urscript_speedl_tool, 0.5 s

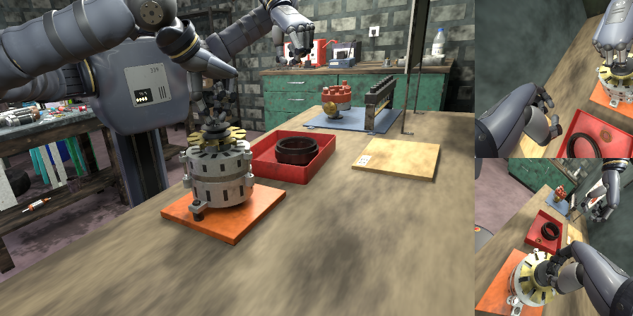R -59 137 573, 0 100 0, 70 0 72, 12, tips 14 32 124, 24 59 125, 6 59 124, -9 40 61, -21 40 55. L 113 71 710, 0 100 -1, -40 1 92, 7, tips 18 -32 107, 18 -63 108, 6 -43 74, -10 -40 66, -21 -39 60. Camera 345, -3 37 93, 100 9 0

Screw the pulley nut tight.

speedl(in_tool([0.000, 0.001, 0.000, 0.01, 0.00, 1.73]), a=5) # right
rq_move(255) # right
set_thumb([0.002, -0.001, 0.000]) # right
set_index([0.000, 0.000, 0.000]) # right
set_middle([0.000, 0.000, 0.000]) # right
set_ring([-0.001, 0.002, -0.005]) # right
set_little([-0.001, 0.003, -0.005]) # right
speedl(in_tool([0.000, 0.000, 0.000, 0.00, 0.00, 0.00]), a=5) # left
rq_move(239) # left
set_thumb([0.000, 0.000, 0.000]) # left
set_index([0.000, 0.000, 0.000]) # left
set_middle([0.000, 0.000, 0.000]) # left
set_ring([0.000, 0.000, 0.000]) # left
set_little([0.000, 0.000, 0.000]) # left
